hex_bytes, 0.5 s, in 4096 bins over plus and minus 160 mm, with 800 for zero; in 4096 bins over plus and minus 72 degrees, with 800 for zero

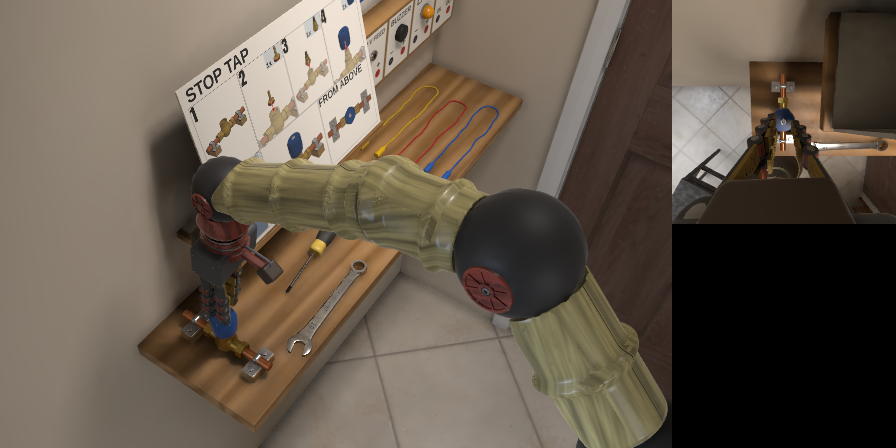R -149 906 654, -10 99 9, 52 -2 85, 23. Camera 1040, 2 74 67, 100 -3 0

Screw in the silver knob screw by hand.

8348088918177587AFDFD
